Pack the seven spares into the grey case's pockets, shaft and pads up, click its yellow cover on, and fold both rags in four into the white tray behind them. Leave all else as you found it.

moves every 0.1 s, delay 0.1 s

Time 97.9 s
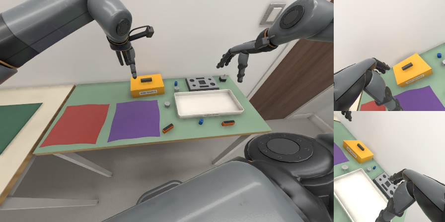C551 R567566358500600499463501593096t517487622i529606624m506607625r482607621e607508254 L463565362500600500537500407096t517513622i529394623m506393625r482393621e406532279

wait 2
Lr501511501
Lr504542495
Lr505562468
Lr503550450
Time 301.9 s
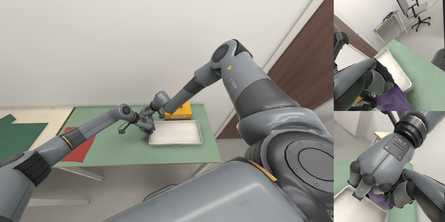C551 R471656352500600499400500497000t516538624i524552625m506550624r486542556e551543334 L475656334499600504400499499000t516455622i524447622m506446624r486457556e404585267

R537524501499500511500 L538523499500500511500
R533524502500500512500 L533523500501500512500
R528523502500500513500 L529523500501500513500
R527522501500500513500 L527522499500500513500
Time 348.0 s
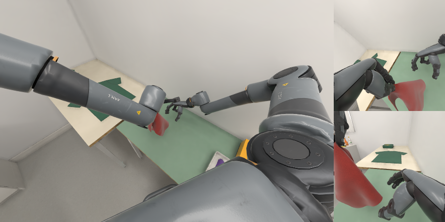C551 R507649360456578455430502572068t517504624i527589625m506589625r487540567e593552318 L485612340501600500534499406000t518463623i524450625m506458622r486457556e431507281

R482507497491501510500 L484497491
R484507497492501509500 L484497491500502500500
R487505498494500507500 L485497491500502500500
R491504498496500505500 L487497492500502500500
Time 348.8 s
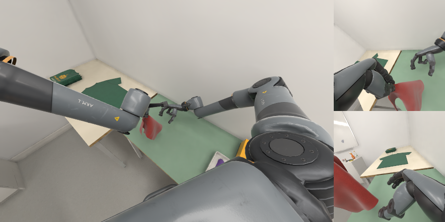C551 R498652359443561445431501572068t517504624i527589625m506589625r487540567e586563322 L475610335501600499529499404000t518463623i524450625m506457622r486457556e422503274

hold
hold
hold
hold
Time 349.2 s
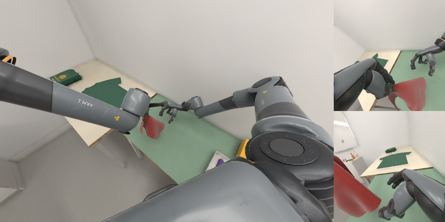C551 R498652358444561445431501572068t517504624i527589625m506589625r487540567e586563321 L475610335501600499529499404000t518463623i524450625m506457622r486457556e422503274

L500500500
hold
hold
hold
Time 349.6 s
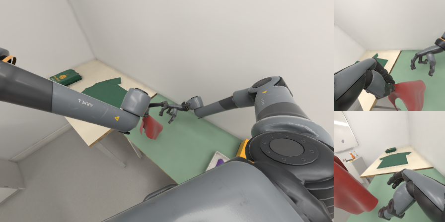C551 R498652358444561445431501572068t517504624i527589625m506589625r487540567e586563321 L475610335501600499529499404000t518463623i524450625m506457622r486457556e422503274

hold
hold
hold
hold
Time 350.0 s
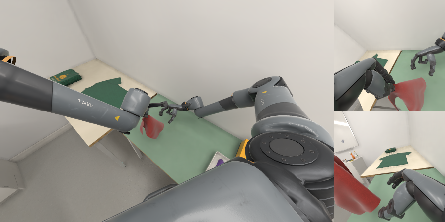C551 R498652358444561445431501572068t517504624i527589625m506589625r487540567e586563322 L475610335501600499529499404000t518463623i524450625m506457622r486457556e422503274

hold
hold
hold
hold
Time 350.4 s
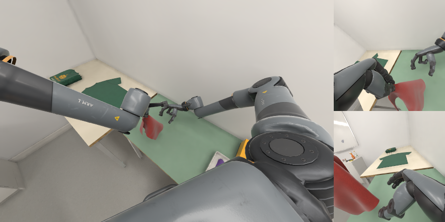C551 R498652358444561445431501572068t517504624i527589625m506589625r487540567e586563321 L475610335501600499529499404000t518463623i524450625m506457622r486457556e422503274

hold
hold
hold
hold
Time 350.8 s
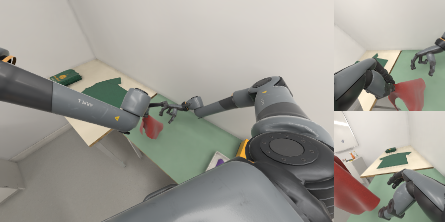C551 R498652358444561445431501572068t517504624i527589625m506589625r487540567e586563321 L475610335501600499529499404000t518463623i524450625m506457622r486457556e422503274

hold
hold
hold
hold
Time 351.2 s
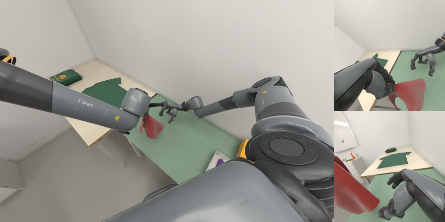C551 R498652358444561445431501572068t517504624i527589625m506589625r487540567e586563321 L475610335501600499529499404000t518463623i524450625m506457622r486457556e422503274

hold
hold
hold
hold
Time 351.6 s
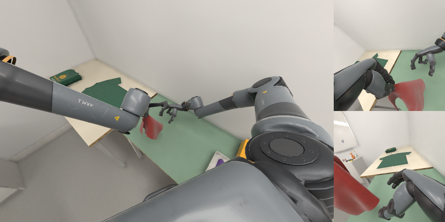C551 R498652358444561445431501572068t517504624i527589625m506589625r487540567e586563321 L475610335501600499529499404000t518463623i524450625m506457622r486457556e422503274

hold
hold
hold
hold
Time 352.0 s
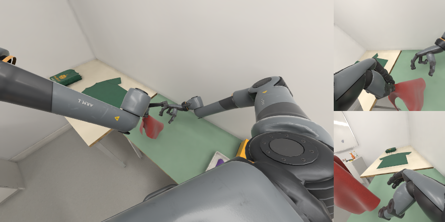C551 R498652358444561445431501572068t517504624i527589625m506589625r487540567e586563321 L475610335501600499529499404000t518463623i524450625m506457622r486457556e422503274

hold
hold
hold
hold
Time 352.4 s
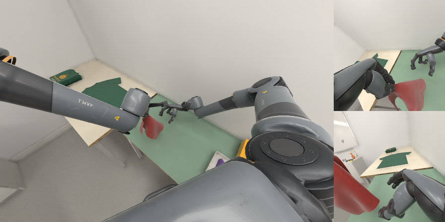C551 R498652358444561445431501572068t517504624i527589625m506589625r487540567e586563321 L475610335501600499529499404000t518463623i524450625m506457622r486457556e422503274

hold
hold
hold
hold
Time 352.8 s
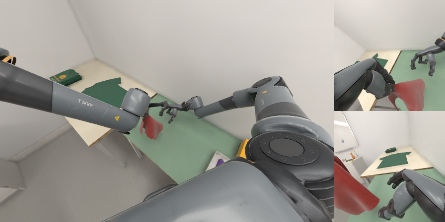C551 R498652358444561445431501572068t517504624i527589625m506589625r487540567e586563321 L475610335501600499529499404000t518463623i524450625m506457622r486457556e422503274

hold
hold
hold
hold
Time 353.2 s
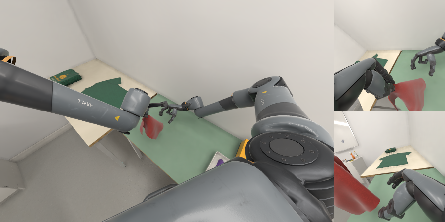C551 R498652358444561445431501572068t517504624i527589625m506589625r487540567e586563321 L475610335501600499529499404000t518463623i524450625m506457622r486457556e422503274

hold
hold
hold
hold
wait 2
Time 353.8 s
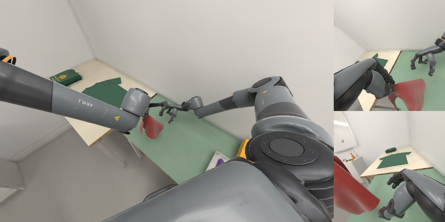C551 R498652358444561445431501572068t517504624i527589625m506589625r487540567e586563321 L475610335501600499529499404000t518463623i524450625m506457622r486457556e422503274

hold
hold
hold
hold
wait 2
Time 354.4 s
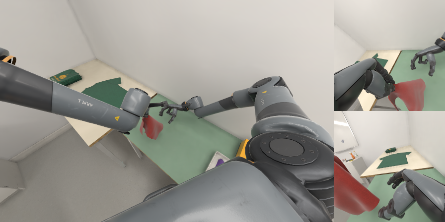C551 R498652358444561445431501572068t517504624i527589625m506589625r487540567e586563321 L475610335501600499529499404000t518463623i524450625m506457622r486457556e422503274

hold
hold
hold
hold
